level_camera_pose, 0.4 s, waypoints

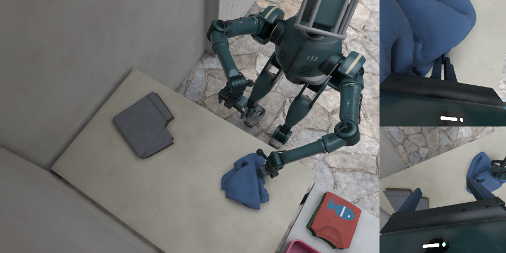R 140 1214 587, 0 100 0, 76 0 -65, 110. L 323 1481 357, 0 100 -1, 91 1 41, 8. Base. Camera 1498, -4 92 38, 100 4 0
R535804397500600500576500435110 L581870339500600499591501541008 B500500500

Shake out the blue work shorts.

L581871339500600499591500541003
